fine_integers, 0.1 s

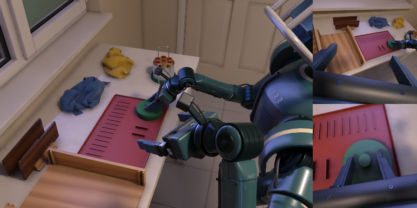R 553 -215 849, 68 7 -73, 11 -99 0, 44. L 347 259 1188, 75 -44 -50, -49 -87 4, 110. Base. Camera 202 749 1669, 25 -74 -62, -95 -32 0
55310,-21475,84859,-28814,-1653,-11439,4370,34721,25926,118751,24242,-5997,13884,11000,0,0,0

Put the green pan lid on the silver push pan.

55273,-21502,84875,-28815,-1642,-11445,1570,34718,25925,118751,24242,-5993,13884,11000,3,-23,-1
